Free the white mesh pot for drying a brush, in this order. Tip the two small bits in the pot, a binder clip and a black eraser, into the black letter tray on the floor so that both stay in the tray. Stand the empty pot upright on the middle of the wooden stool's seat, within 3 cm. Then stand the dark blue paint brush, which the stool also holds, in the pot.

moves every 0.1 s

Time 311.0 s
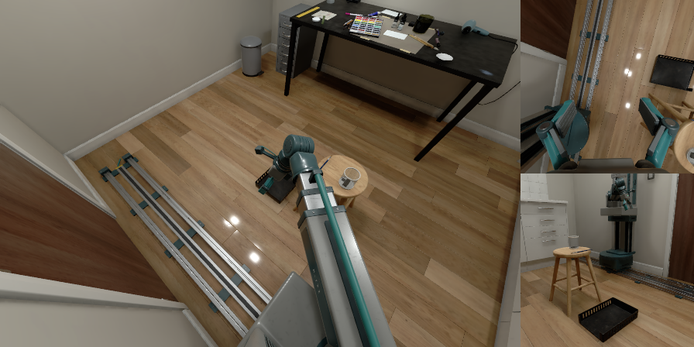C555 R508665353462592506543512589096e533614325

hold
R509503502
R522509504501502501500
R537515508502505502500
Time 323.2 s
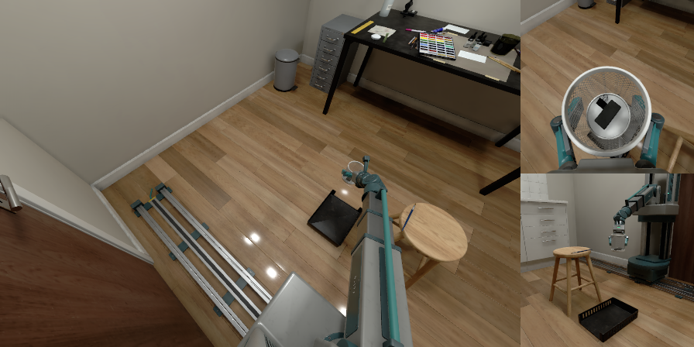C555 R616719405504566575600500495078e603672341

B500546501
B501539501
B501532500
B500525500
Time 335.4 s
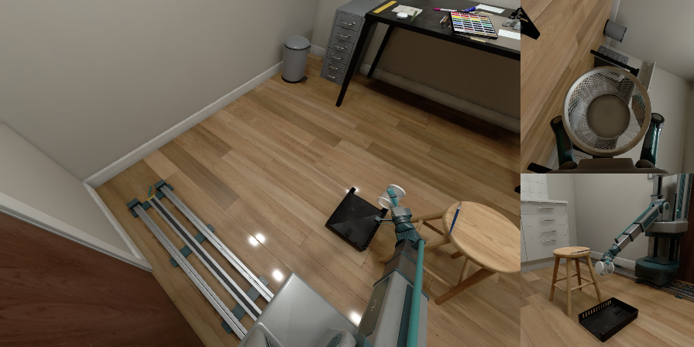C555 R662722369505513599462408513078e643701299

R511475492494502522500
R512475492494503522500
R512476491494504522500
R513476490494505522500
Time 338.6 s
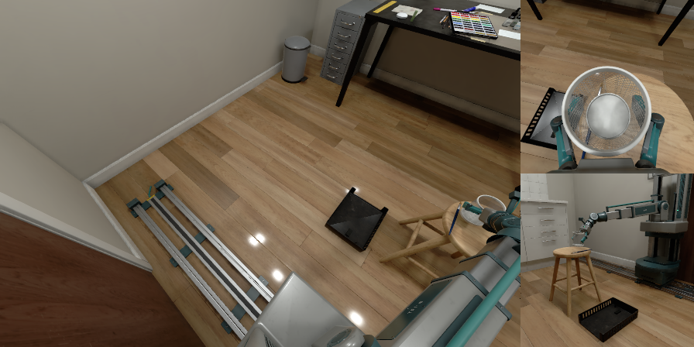C555 R715682330544565562585491449078e668641284

R529502479504518506500
R532505476504515505500
R532510476503510503500
R528515479
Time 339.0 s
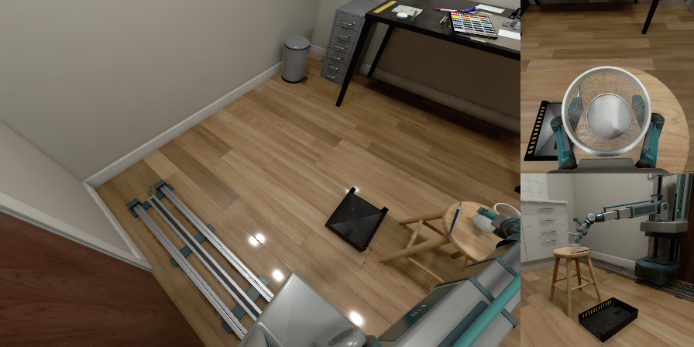C555 R726684322551565556575499433078e674643280

R520519485
R513522491
R506520496
R503516498
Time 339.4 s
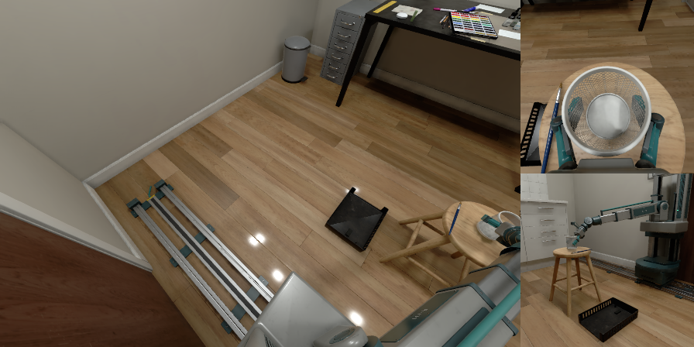C555 R731691318551565556574499432078e680649277

R500509499
hold
hold
hold
R500501500499500500518
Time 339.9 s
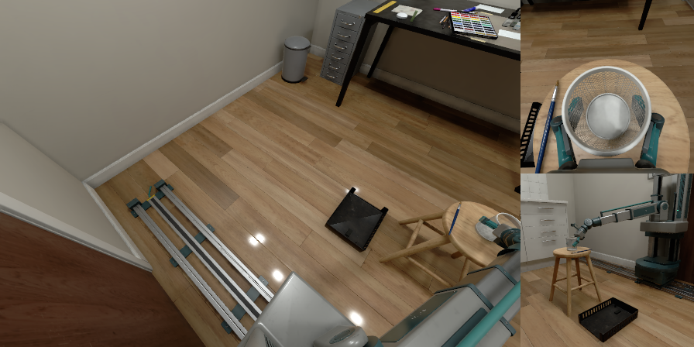C555 R732693318551565556574500432078e680651277

hold
hold
hold
hold
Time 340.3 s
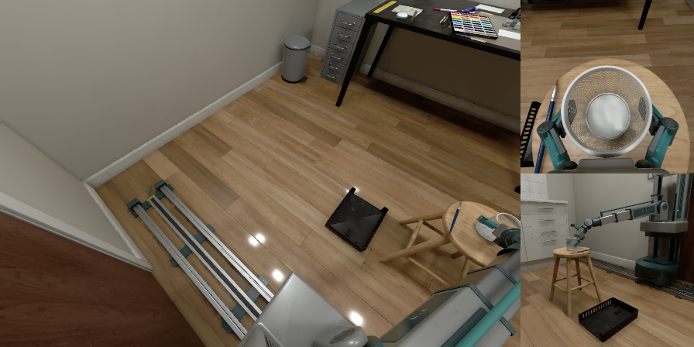C555 R732693318551566555574499432096e680651277

R500500500
R497496497
R492490491
R485481484
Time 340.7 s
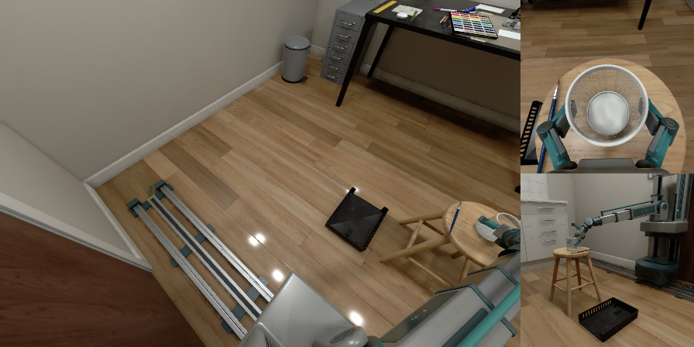C555 R730691316551566555574499432096e679650276

R479474479
R471469482498499503493
R463465490495497507500
R459466505492496510468
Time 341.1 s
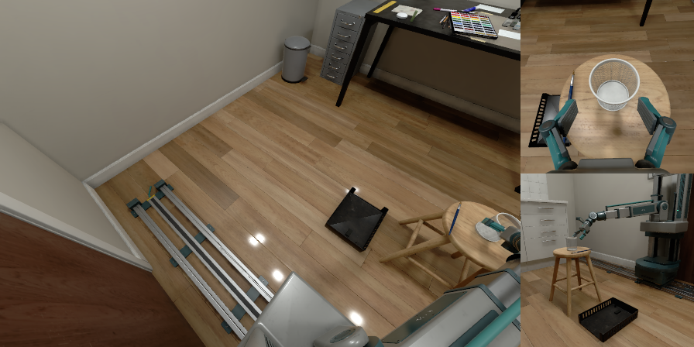C555 R719680311547570554575501434089e670639271

R460472522489496512500
R465483534488497512460
R472494540487499511472
R480506538488501510479
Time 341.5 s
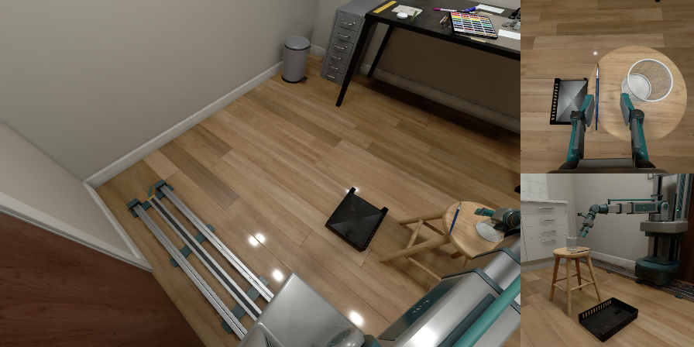C555 R707674323535583544576502436040e666627283

R490516533488502508500
R498524525491503506500
R504526517494502503500
R505521510497501502500
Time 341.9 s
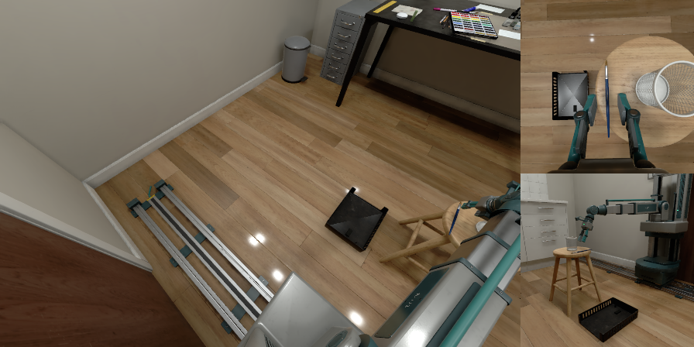C555 R706682331530589534574500433035e668629298

hold
R501504502
hold
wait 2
R503510504
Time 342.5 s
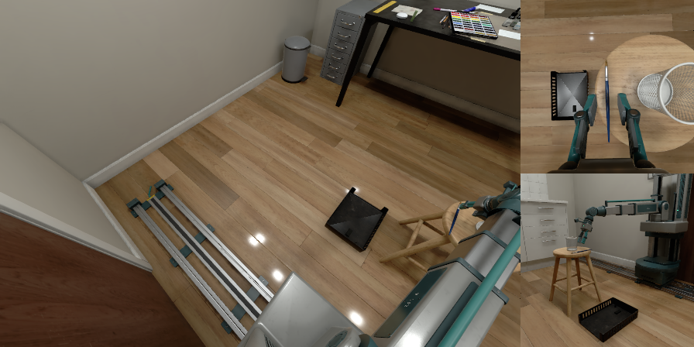C555 R707684332530590533574500433035e669631299

R506519508501500499500
R508526511
R509526512
R508524510
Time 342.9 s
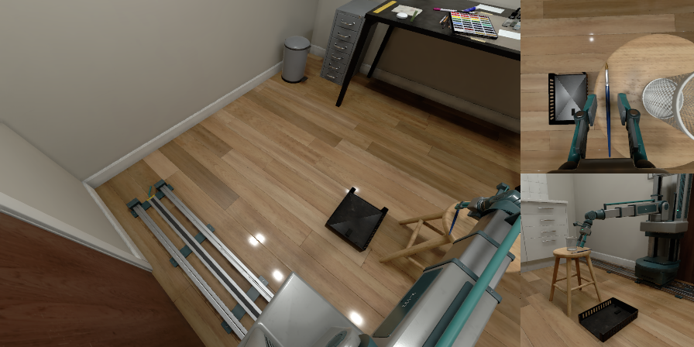C555 R709692335530589534574500433035e671638302

R507521509
R505517506
R504514505
R503508503
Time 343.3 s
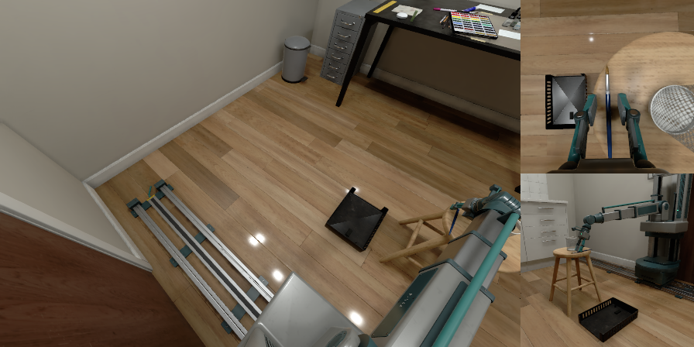C555 R711699338530589534574500433035e674644305

hold
hold
R500501500500500500472
hold
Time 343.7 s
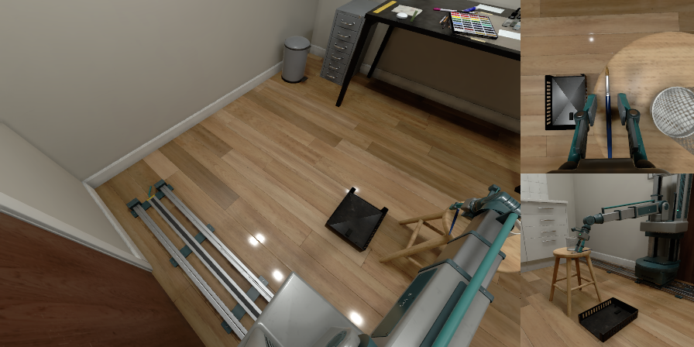C555 R712699338530589534575500433032e674645305

hold
hold
hold
hold
R500497500
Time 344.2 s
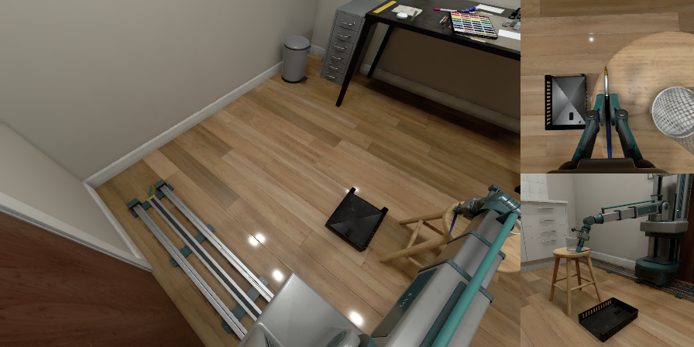C555 R712699338530589534575500433008e674645305

R500490500500500500497
R500482500
R500475500
R500472500
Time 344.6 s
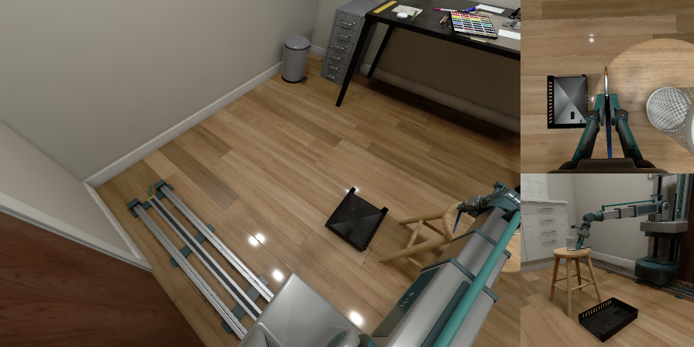C555 R712693338530589534575500433008e674640305

R500472500
R500477500
R500487500
hold
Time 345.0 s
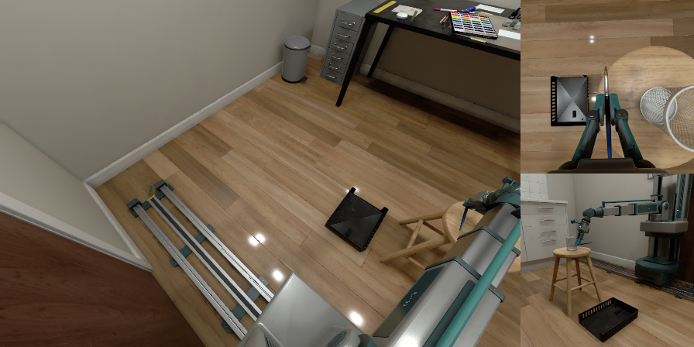C555 R712686338530589534575500433008e674633305

hold
hold
R505489498503497501500
R509479496506494502500
R511472495510491503500
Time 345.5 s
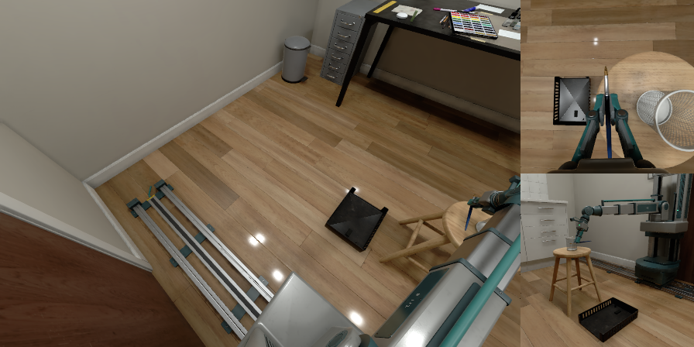C555 R714681337528588539577504437008e676631303

R510474495513489503500
R510474495516489502500
R511473495518489501500
R511472496519489500500
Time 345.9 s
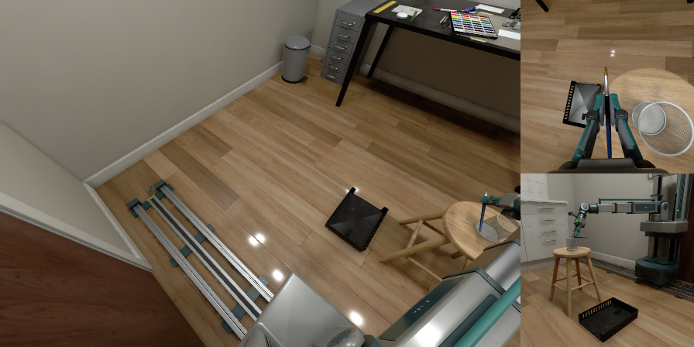C555 R717671336519579558585517450008e683626292

R511472495520490498500
R511471495521492496500
R512471494521495495500
R513471494521497494500
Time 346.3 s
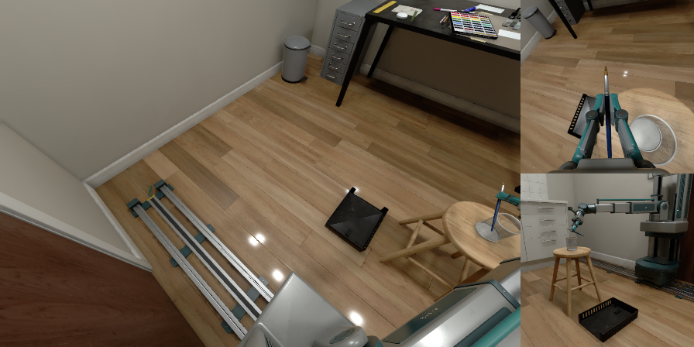C555 R721661334516561578590523463008e689626281

R513472494521498492500
R514472494521500491500
R515472493520502490500
R517473492519505490500
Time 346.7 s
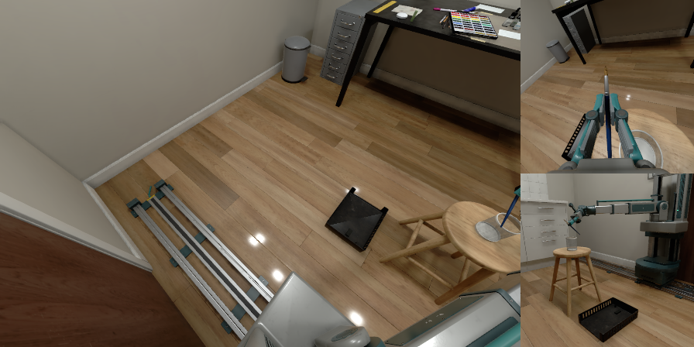C555 R726651331522537590592522469008e690628272

R518475491518506489500
R521479490517509489500
R522484489516510488500
R522495488515512489500
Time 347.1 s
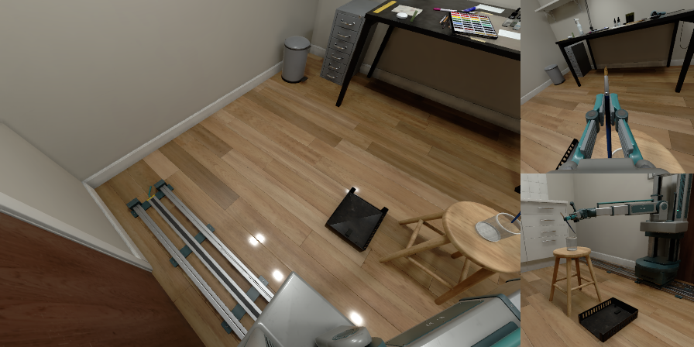C555 R734644328535515592592515463008e690633268

R519506486514512489500
R512522487511511492500
R503535488507509494500
R497541490504506497500
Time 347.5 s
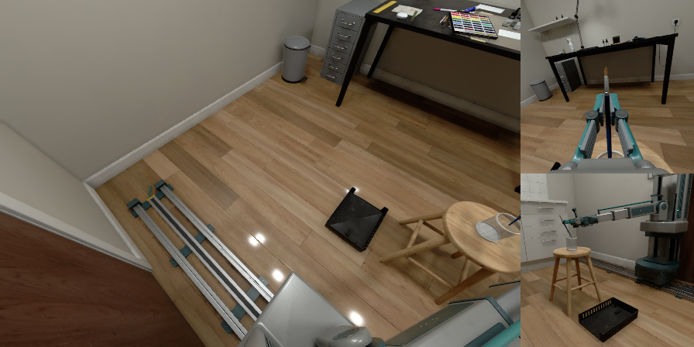C555 R737652323547499588587512453008e688646265

R494541492
R494537493
R495532495
R496527495
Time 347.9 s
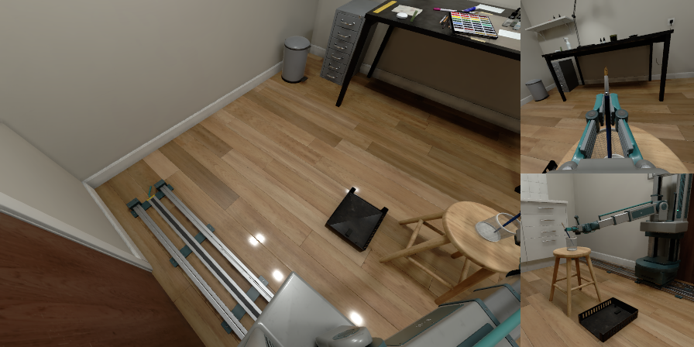C555 R735665321549498587587512452008e685659264

R496523496499500500500
R497518497
R498513498
R499508499
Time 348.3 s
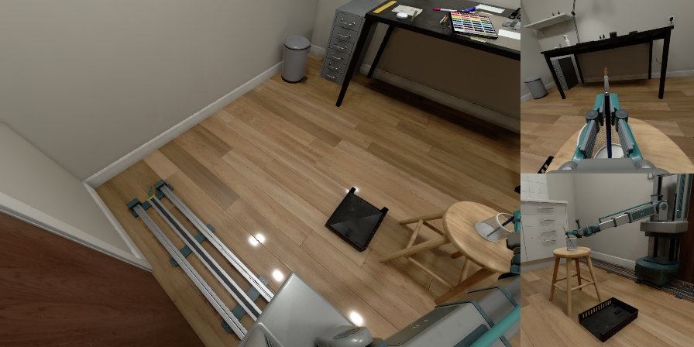C555 R734671320549498587587511452008e684664263

hold
hold
R500501500500500500528
hold
hold
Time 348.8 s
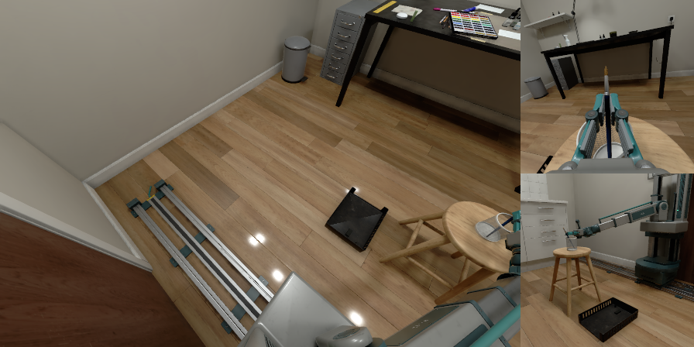C555 R734672320549498587587511452011e684665263

hold
hold
hold
R499500499
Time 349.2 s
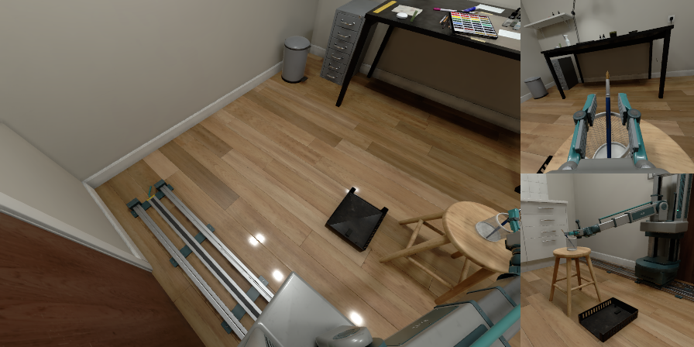C555 R734672319549498587587511452036e684665263

R495500493
R491500485500500500506
R487499476
R484498470500500500529
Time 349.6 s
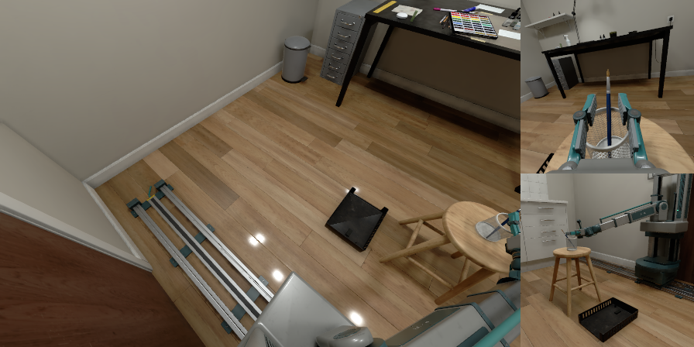C555 R732672315549498587587511452039e681665259

R482497466
R480496464500500500534
R481495465
R482495468500499500522
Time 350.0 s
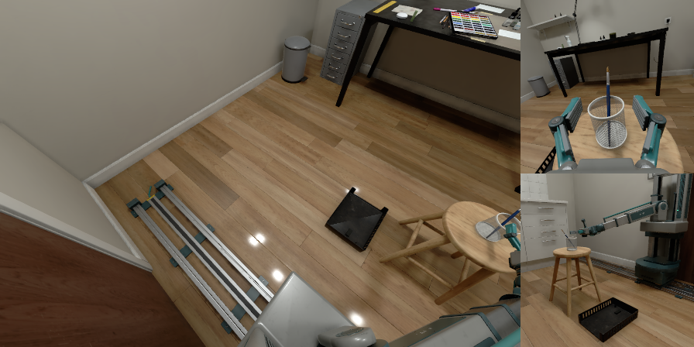C555 R725670303549498587587511452082e674664248

R484495472
R486495476
R491496484
hold
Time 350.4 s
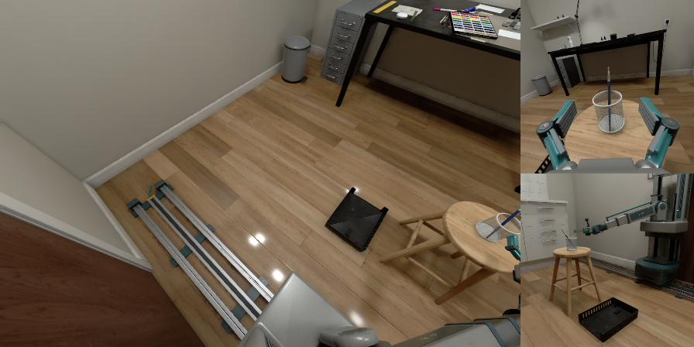C555 R720669294548498588587511452096e669662240

hold
hold
hold
hold
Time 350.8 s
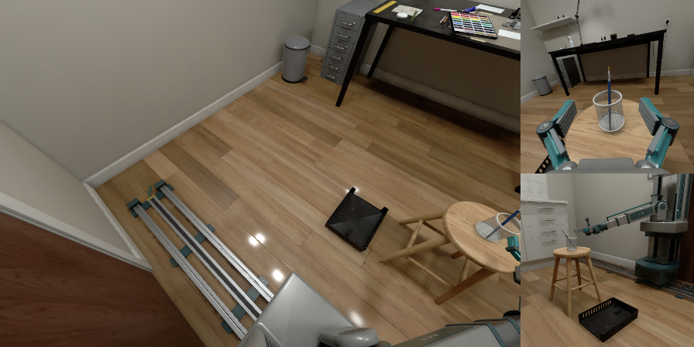C555 R720668293548498588587511452096e669662240

hold
hold
hold
hold
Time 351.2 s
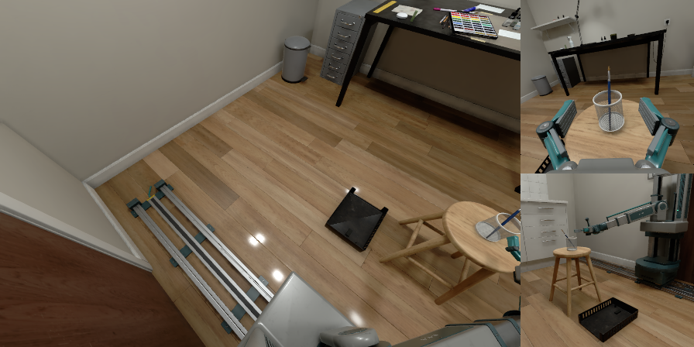C555 R720668293548498588587511452096e669662240

done
